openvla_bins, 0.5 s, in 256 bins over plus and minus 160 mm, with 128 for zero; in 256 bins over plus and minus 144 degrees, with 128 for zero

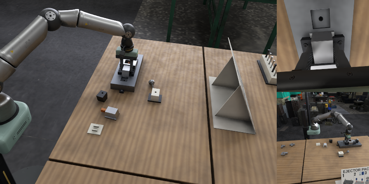R -66 -130 1383, -5 77 64, -99 -14 9, 40. Base. Camera 1713, 5 -77 -64

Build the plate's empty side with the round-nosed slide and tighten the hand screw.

128 130 128 128 128 128 129 128 128 128
